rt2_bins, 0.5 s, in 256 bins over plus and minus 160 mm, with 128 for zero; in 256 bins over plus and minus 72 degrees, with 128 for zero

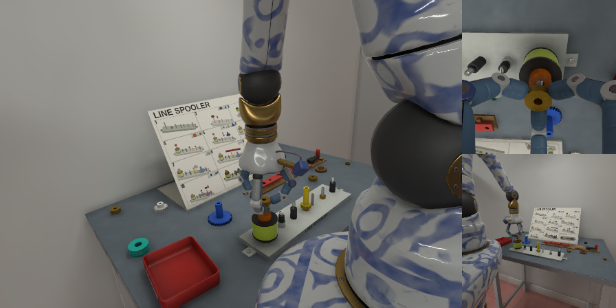R 292 -155 893, 2 -5 -100, 81 59 -2, 23, tips 0 -21 132, 17 10 132, -17 9 132. Base. Camera 131 288 1185, 43 -83 -35, -90 -43 -8

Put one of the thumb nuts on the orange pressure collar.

0 128 128 124 128 128 128 241 128 128 128 128 128 128 128 128 128 128 128 128
